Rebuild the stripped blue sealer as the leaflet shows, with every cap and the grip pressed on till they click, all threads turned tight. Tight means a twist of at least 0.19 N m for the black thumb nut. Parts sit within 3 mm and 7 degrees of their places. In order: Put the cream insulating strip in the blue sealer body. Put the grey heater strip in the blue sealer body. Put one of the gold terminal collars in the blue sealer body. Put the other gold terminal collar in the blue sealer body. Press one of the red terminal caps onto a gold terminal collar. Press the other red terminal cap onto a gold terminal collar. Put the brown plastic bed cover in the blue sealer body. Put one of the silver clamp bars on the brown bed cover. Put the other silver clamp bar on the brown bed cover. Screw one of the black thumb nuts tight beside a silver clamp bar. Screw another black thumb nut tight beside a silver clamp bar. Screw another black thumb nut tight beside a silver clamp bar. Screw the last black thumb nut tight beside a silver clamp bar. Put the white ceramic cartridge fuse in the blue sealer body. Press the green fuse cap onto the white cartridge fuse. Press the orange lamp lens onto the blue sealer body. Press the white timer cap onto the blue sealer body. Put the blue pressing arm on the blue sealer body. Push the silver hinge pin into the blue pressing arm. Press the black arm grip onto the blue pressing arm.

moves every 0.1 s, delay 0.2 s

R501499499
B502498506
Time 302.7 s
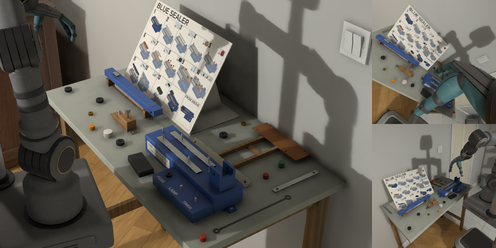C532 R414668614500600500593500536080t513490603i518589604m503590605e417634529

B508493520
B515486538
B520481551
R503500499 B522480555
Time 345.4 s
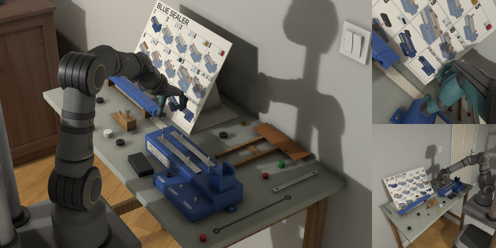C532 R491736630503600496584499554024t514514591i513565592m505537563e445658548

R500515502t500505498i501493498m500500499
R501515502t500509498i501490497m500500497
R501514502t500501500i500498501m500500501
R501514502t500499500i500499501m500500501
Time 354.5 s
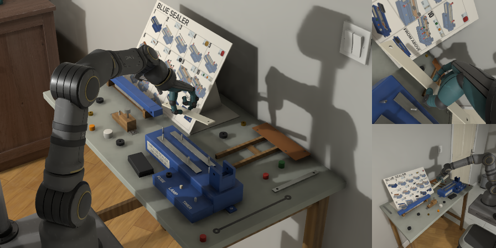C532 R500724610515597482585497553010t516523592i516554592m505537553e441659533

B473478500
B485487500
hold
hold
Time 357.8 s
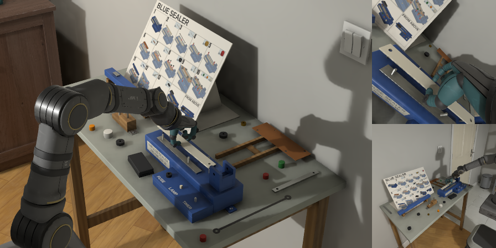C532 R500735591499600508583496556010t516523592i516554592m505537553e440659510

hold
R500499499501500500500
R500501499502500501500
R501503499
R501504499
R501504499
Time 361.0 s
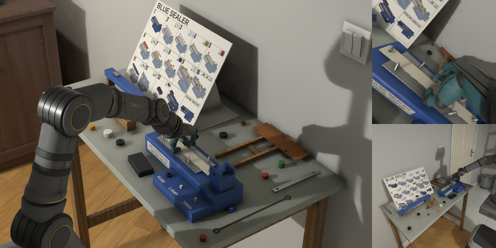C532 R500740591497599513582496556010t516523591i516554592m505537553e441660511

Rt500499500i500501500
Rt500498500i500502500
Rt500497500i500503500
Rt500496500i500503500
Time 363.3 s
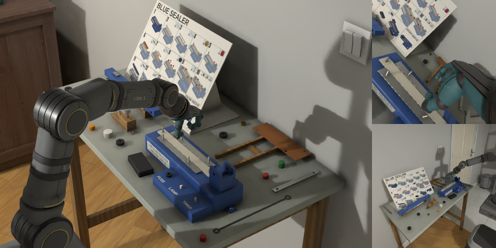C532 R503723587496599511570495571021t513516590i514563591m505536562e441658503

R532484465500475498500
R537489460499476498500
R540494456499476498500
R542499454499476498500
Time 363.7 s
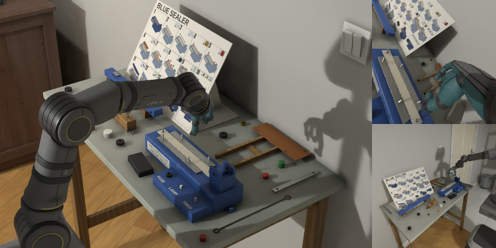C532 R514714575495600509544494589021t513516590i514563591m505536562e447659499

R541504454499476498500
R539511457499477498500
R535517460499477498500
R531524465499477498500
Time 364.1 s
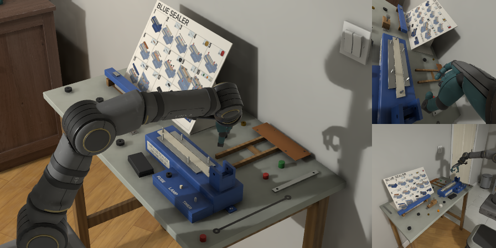C532 R528713560496600506518495598021t513516590i514563591m505536562e460664497

R527529470499477498500
R522535475499477498500
R518539480499477498500
R514544484499477498500
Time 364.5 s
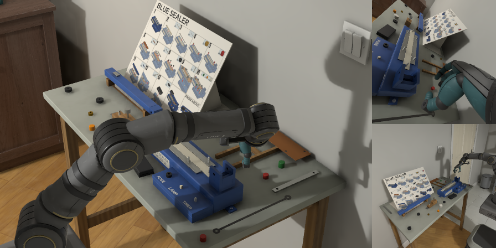C532 R538721549496600504490495599021t513516590i514563591m505536562e473675495

R511547488499478498500
R507546492499480498500
R504541496500484499500
R502531498500488499500
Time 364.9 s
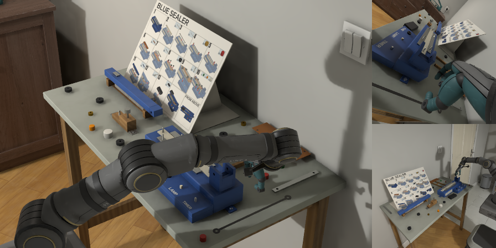C532 R543734543498600503467497594021t513516590i514563591m505536562e481685496

R500520499500493499500
R500510500499496499500
hold
R500501500
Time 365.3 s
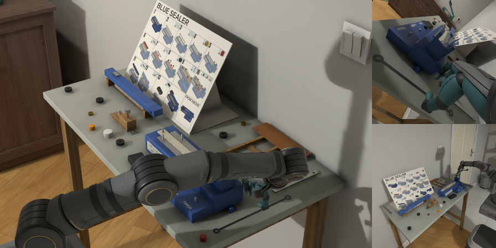C532 R544746542498600502452497588021t513516590i514563591m505536562e486694497

hold
hold
hold
hold
hold
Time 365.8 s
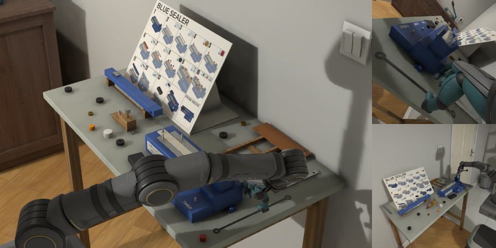C532 R544747542499600501451498587021t513516590i514563591m505536562e486694498

hold
R499499501
hold
hold
R500500500
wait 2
R500503500t501505500i501495500
R500507500
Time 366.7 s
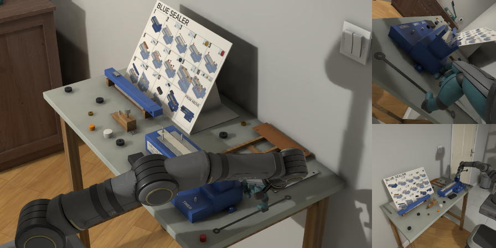C532 R544747543499600501451498587021t513516590i514563591m505536562e486694498

R500510499
R500511499i500495500
R500512499t500502500
R500513500t500502500
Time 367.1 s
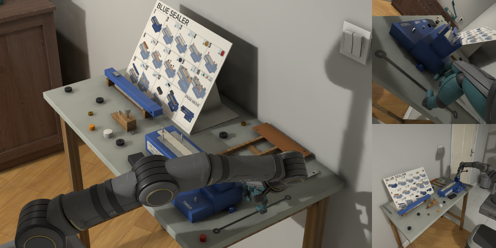C532 R544750543499600501451498587014t514520590i515558591m505536562e486694498

R500514500t500503500
R500514500
R500510500t500501499i500497499
Rt500501500i500499500
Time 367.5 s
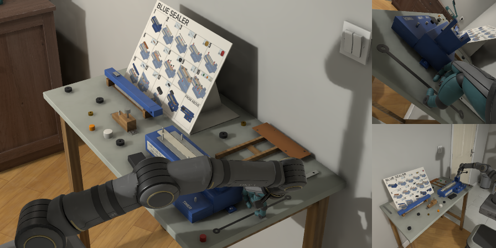C532 R544755543499600501451498587009t514523590i515554591m505536562e486696498

Rt500502500i500498500
Rt501506498i501494498m500500498
Rt502511496i502490496m500500497
hold
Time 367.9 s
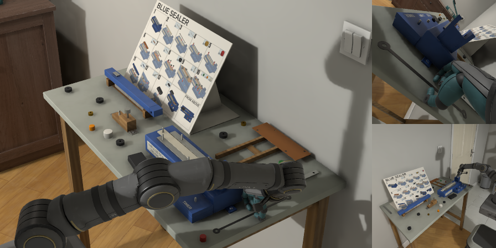C532 R544756542499600502451498587007t514524590i515553591m505536562e487696497

Rt500504500i500498500m500500497
Rt499492504i498509504m500500502
Rm500501503
Rt499491503i498509503
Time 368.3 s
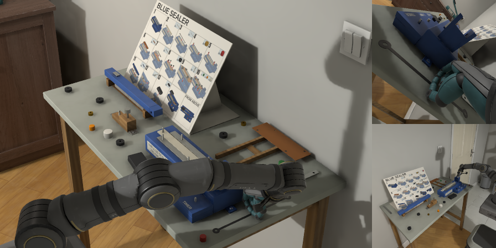C532 R544756543499600501451498587000t515533587i516545588m505536558e487696497

Rt500494502i499506502m500500502
R500500500t500495502i499505502
Ri499504502
Ri499503502
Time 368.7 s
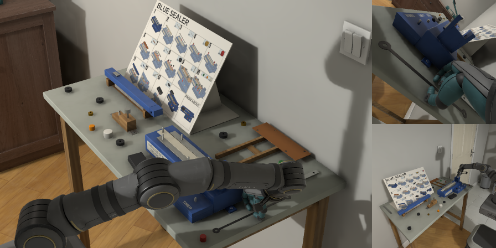C532 R544756543499600502451498587007t514526590i515553591m505537562e486696497

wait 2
R501503500
R501505500
Rt500499501i500501502
hold
Rt500500501
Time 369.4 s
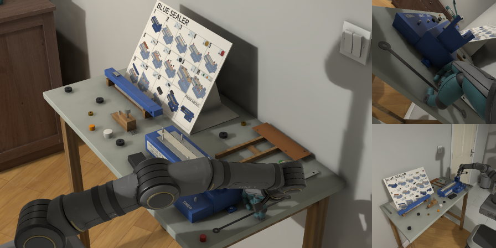C532 R544756543499600502451498587009t515524590i515555591m505536562e487696498

hold
Ri499501502
hold
R500504499500500500500i499500502
R501503499501500501500t500501500
R501502499502500501500
hold
Rt500501500
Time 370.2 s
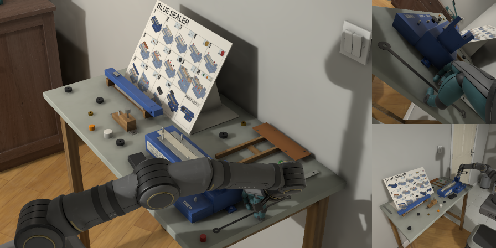C532 R544756543498600503451497587009t515524591i514555592m505536562e487696497

hold
Ri500500501
hold
Rt500502500i500496500
Rt500504500i501494500
hold
Ri501495500
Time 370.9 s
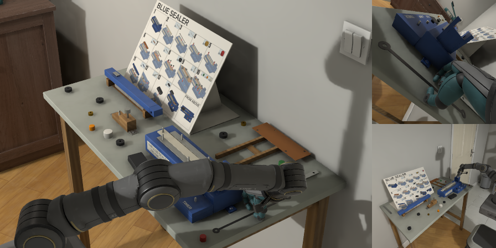C532 R544755543498600504451496587007t515525591i515554592m505536562e487696497

Rt500502500i500495500
Ri500495500
Rt500503500i500495500
Rt500503500
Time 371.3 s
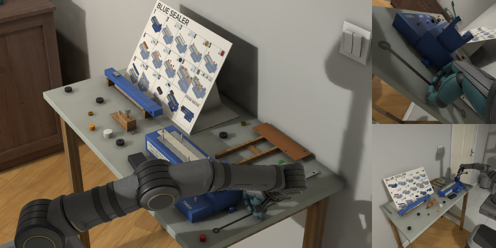C532 R544756543498600504451496587000t515529590i516547592m505536562e487696497

Rt500500499i500499500
Rt500502498i500498498m500500499
Ri501497498m500500497
Rt500504499
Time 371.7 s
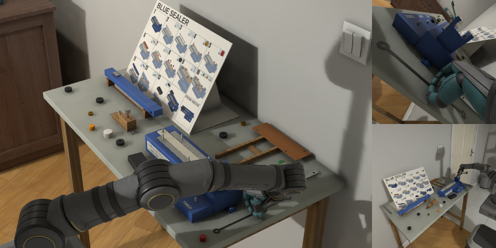C532 R544756543498600504451496587000t515529590i516544592m505536562e487696497

Rm500500497
Rm500500497
hold
hold
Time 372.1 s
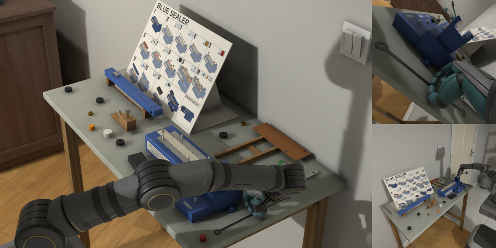C532 R544756543498600504451496587000t515530590i516544591m505536559e487696497

R500490500500502500500m500500498
R499477500500505500500
R499461501500511500500
R497451502500516500500
R496446504500520500500
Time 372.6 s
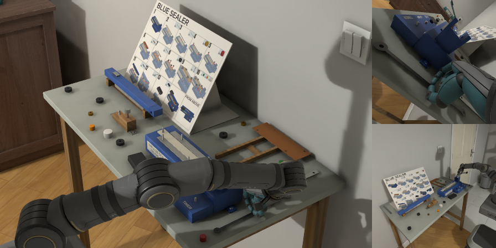C532 R544751543499600504454496589000t515530590i516544592m505536556e485692496

R494446506500522501500
R492449509500523501500
R489453511500524501500
R486456515500524500500
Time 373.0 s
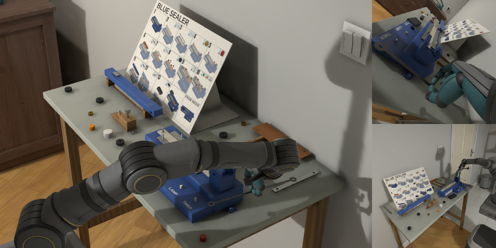C532 R543736544499600504472496596000t515530591i516544592m505536555e479682494

R483459518500523500500
R478462524500523500500
R473466530500523500500
R468473536500524500500
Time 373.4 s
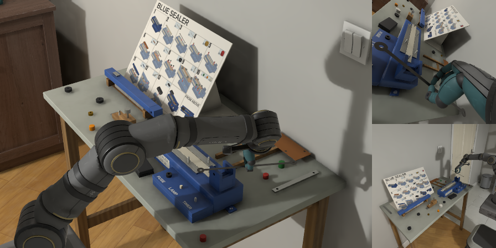C532 R538720548500600503500497600000t515530591i516544592m505536555e468670494

R464481541500523500500
R461489544500523501500
R459496545500523500500
R460502544500524500500
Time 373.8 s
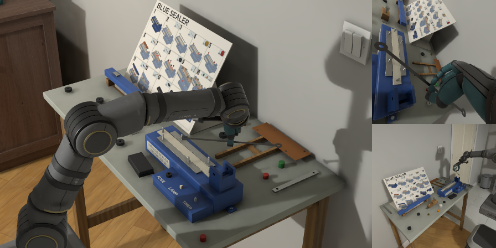C532 R528711560501600503528497596000t515530591i516544592m505536555e454661497

R462507542500524500500
R466512538500524500500
R470517534500523500500
R474526530500524500500
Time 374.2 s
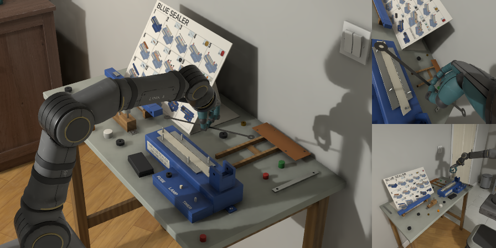C532 R514711575501600502553498585000t515530591i516544592m505536555e443657499

R477534527501523500500
R483540521501522500500
R488542515501520500500
R494538508500516500500
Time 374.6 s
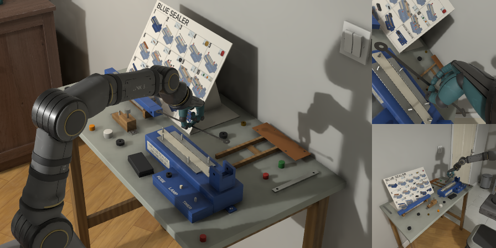C532 R504719586502600501574498567000t515530591i516544592m505536555e440658504

R497530503500511500500t501504498i500496498m500501499
R499518500
hold
hold
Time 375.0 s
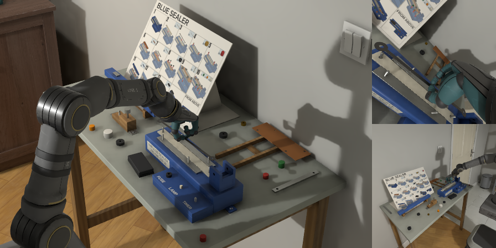C532 R501732590502600501586498551000t515530591i516544592m505537555e441660510

hold
hold
hold
hold
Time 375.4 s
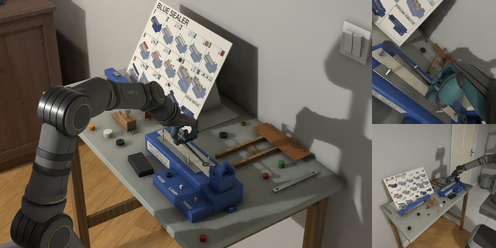C532 R501734590502600501587498549000t515530591i516544592m506537555e441660511

R502499499
hold
hold
hold
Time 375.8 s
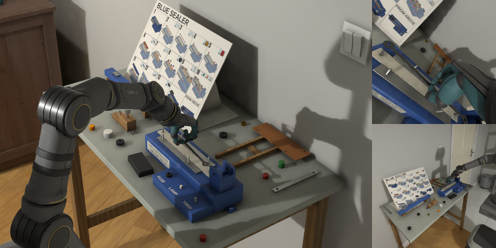C532 R501734590502600501587498549000t515530591i516544592m506537554e441660511

R501501499500497500500
R501502500500493500500
R501502500501492500500
R500502500501494501500
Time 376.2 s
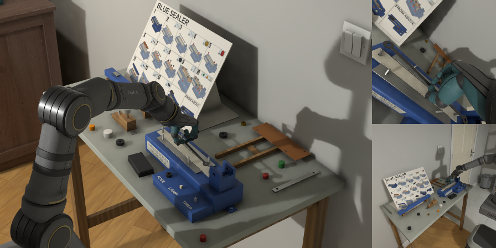C532 R501734589502600501587498550000t515530591i516544592m506537554e441660511

R500502499501496501500
R500504499501498501500
hold
hold
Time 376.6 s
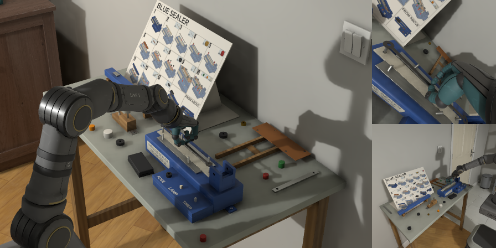C532 R501735590501600502582498557000t515530591i516544592m506537554e442660510

hold
hold
hold
R501500499
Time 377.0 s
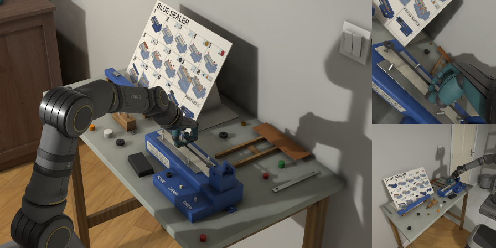C532 R501736589501600502582498557000t515530591i516544592m506537554e442660510

R501502499501500501500
R501503499502500501500
R501504500
R501504500
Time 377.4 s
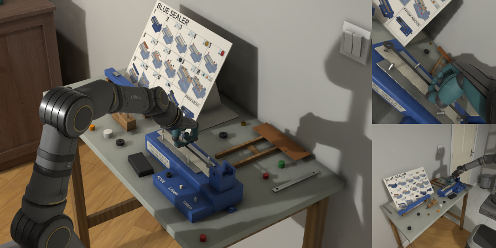C532 R501736589501600503582498557000t515530591i516544592m506537554e442660509

hold
hold
R500500499
hold
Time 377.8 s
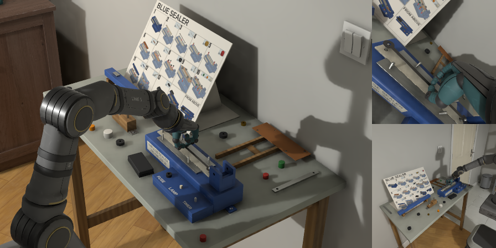C532 R501737589500600504582498557000t515530591i516544592m506537554e442660510

hold
hold
R501501500499499500500
R501503500
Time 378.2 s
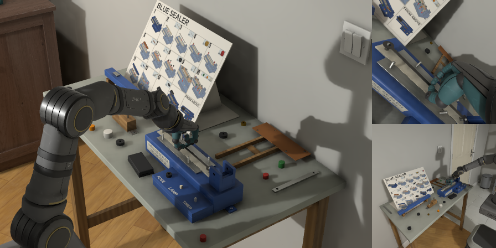C532 R501738589500600504582498557000t515530591i516544592m506537554e442660510

R500505500
R500506500
R500507500
R501506500
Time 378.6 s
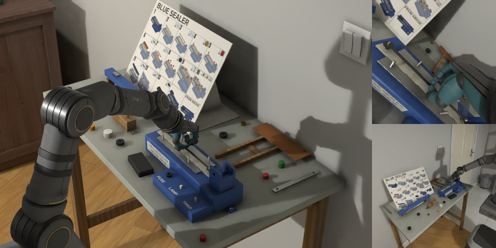C532 R501738589500600503581498558000t515530591i516544592m506537554e443660510

R501504499
hold
R500500499
hold
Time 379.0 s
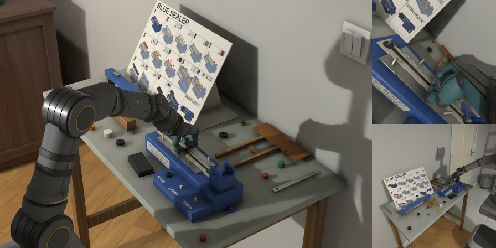C532 R501741590500600503581498558000t515530591i516544592m506537554e443661511

hold
Rt500502499i500498499
Rt501500500i500499500
Rt500499500i500501500
Rt500498500i500502500
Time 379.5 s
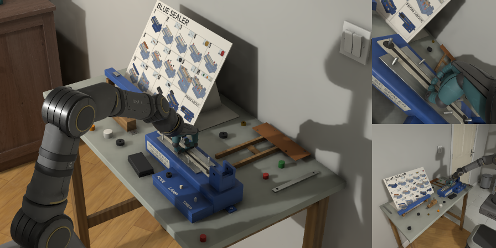C532 R501741589500600503581498558000t515530591i516544592m506537554e443661511

Rt500497500i500503500
Rt499494500i499509500m500499503
Rt500496500m500500505
Rt499497500m500499506
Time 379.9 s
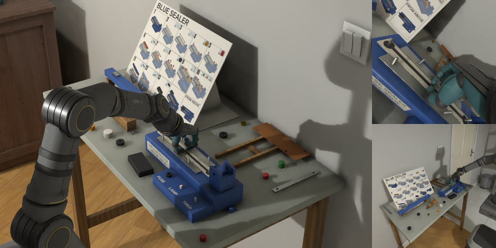C532 R501741589500600503581498558002t515527590i516547592m506537555e443661511

Ri499504500m500500505
Rt499499500
hold
hold
